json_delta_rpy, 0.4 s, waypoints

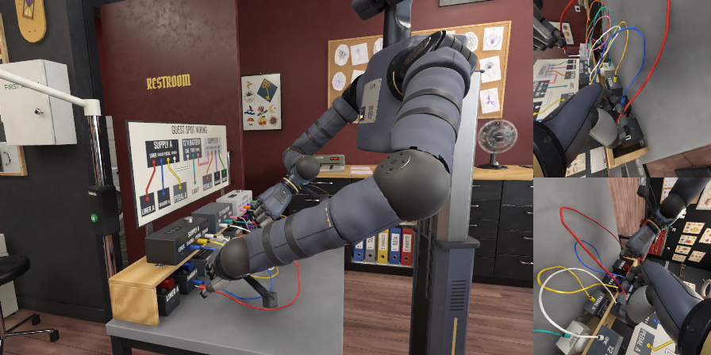R 446 20 170, 65 -37 -66, 34 92 -19, 1, tips 17 35 106, 19 57 108, 6 45 62, -10 43 55, -22 42 51. L 567 181 66, 70 -20 -68, 27 96 -1, 2, tips 18 -34 107, 18 -57 108, 6 -45 63, -10 -43 56, -22 -42 51. Base. Camera 420 817 435, -1 -99 -16, -100 1 -3

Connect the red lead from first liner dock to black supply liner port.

{"right": {"position": {"x": 73.3, "y": 27.9, "z": -6.0}, "rotation": {"roll": 0.0, "pitch": 0.8, "yaw": 3.6}, "grip": 0.00, "thumb": {"thumb_x": 1.2, "thumb_y": 9.3, "thumb_z": -4.9}, "index": {"index_x": 1.4, "index_y": -8.5, "index_z": -4.6}, "middle": {"middle_x": 0.0, "middle_y": 0.0, "middle_z": 0.4}, "ring": {"ring_x": -0.4, "ring_y": -0.4, "ring_z": 0.0}, "little": {"little_x": 0.4, "little_y": -0.1, "little_z": 0.2}}, "left": {"position": {"x": 48.0, "y": -13.4, "z": -14.0}, "rotation": {"roll": 0.2, "pitch": 0.0, "yaw": 0.1}, "grip": 0.00, "thumb": {"thumb_x": 0.8, "thumb_y": -4.4, "thumb_z": -2.1}, "index": {"index_x": 0.8, "index_y": 3.5, "index_z": -1.9}, "middle": {"middle_x": 0.0, "middle_y": 0.9, "middle_z": 1.9}, "ring": {"ring_x": 0.0, "ring_y": 0.0, "ring_z": 1.4}, "little": {"little_x": 0.8, "little_y": 1.0, "little_z": 1.7}}}
